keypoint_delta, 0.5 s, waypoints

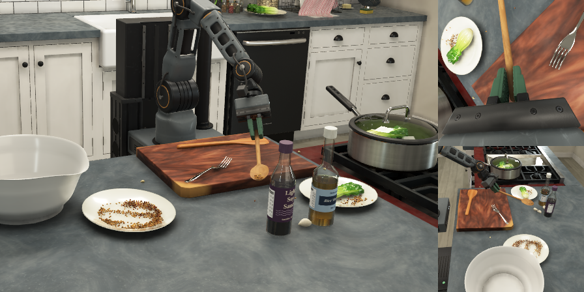R 136 595 1818, 16 77 -62, -97 23 3, 11. Camera 1638, 2 33 94, 100 -5 0

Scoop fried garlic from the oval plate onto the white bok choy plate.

R566499508495517522517504509
